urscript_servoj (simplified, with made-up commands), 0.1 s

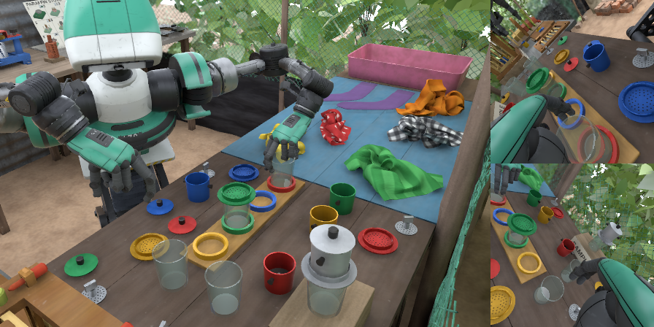R joints -37 134 78 96 121 -63 -11, 563 -83 224, 0 0 -100, 51 86 0, 81, tips 15 -1 125, 24 95 126, 6 96 126, -10 40 66, -21 39 59. L joints 93 105 -68 118 130 -76 -64, 397 354 92, 0 0 -100, -26 96 0, 82, tips 15 2 125, 24 -95 125, 6 -95 125, -10 -41 64, -22 -39 58. Torso joints 100. Base. Camera 1230 -140 649, -78 36 -51, 42 91 -1
right: servoj([-0.6536, 2.3425, 1.3605, 1.6789, 2.1068, -1.1002, -0.1839])
right: rq_move(39)
right: set_thumb([0.015, -0.001, 0.125])
right: set_index([0.024, 0.095, 0.126])
right: set_middle([0.006, 0.096, 0.126])
right: set_ring([-0.010, 0.040, 0.066])
right: set_little([-0.021, 0.039, 0.059])
left: servoj([1.6316, 1.8389, -1.1805, 2.0651, 2.2647, -1.3276, -1.1100])
left: rq_move(38)
left: set_thumb([0.015, 0.002, 0.125])
left: set_index([0.024, -0.095, 0.125])
left: set_middle([0.006, -0.095, 0.125])
left: set_ring([-0.010, -0.041, 0.064])
left: set_little([-0.022, -0.039, 0.058])
set_torso([0.100])
set_base([0.000, 0.000, 0.0000])

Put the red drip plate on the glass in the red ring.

right: servoj([-0.6550, 2.3449, 1.3602, 1.6759, 2.1071, -1.1000, -0.1849])
right: rq_move(38)
right: set_thumb([0.015, -0.002, 0.125])
right: set_index([0.024, 0.095, 0.125])
right: set_ring([-0.010, 0.040, 0.065])
left: servoj([1.6367, 1.7889, -1.1173, 2.0016, 2.2421, -1.3448, -0.9833])
left: rq_move(35)
left: set_thumb([0.015, 0.003, 0.125])
left: set_index([0.024, -0.096, 0.125])
left: set_ring([-0.010, -0.041, 0.066])
left: set_little([-0.021, -0.039, 0.059])
set_base([0.000, 0.000, -0.0003])
